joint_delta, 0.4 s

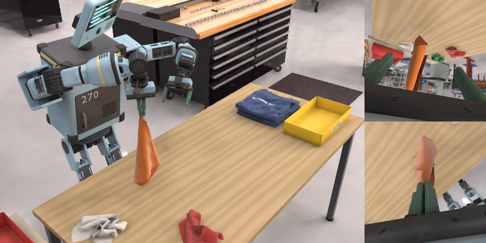R joints 127 14 -99 67 -65 98 86, 518 -77 415, -1 0 -100, -55 -84 1, 3. L joints 85 81 -70 128 110 -50 -26, 388 233 298, 30 -68 -67, 91 40 0, 110. Torso joints 504. Base. Camera 1553 -888 1138, -61 61 -51, 72 70 -2

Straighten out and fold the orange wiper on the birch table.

R500500500500500500500503 B500500500
